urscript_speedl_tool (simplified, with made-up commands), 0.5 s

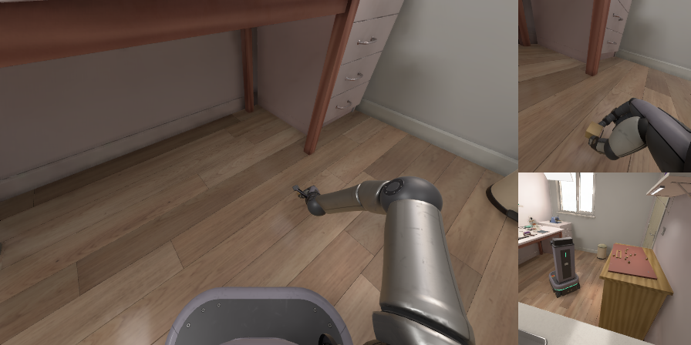R 194 674 477, -39 82 42, 73 0 68, 8, tips 13 25 104, 13 52 105, 6 38 53, -8 36 48. Base. Head 0 48. Camera 756, 0 74 67, 100 0 0

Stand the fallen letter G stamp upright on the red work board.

speedl(in_tool([0.000, 0.000, 0.000, 0.00, 0.00, 0.00]), a=5)
rq_move(255)
set_thumb([0.000, 0.000, 0.000])
set_index([0.000, 0.000, 0.000])
set_middle([0.000, 0.000, 0.000])
set_ring([0.000, 0.000, 0.000])
set_base([-0.100, 0.023, -0.473])
set_head([0.00, 0.00])
